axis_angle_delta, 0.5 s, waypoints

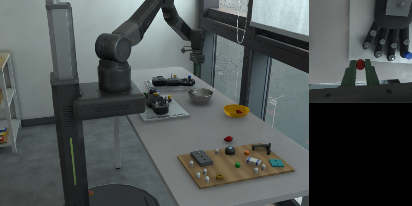R 615 373 95, -1 0 -100, -2 100 0, 17. Base. Camera -165 -1411 637, 26 90 -35, 96 -28 0

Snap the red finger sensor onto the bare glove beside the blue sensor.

position: 1.3 8.3 -1.8; rotation: 0.25 -0.07 0.97 1.1; gripper: 0.0
base: 0.0 0.0 0.0
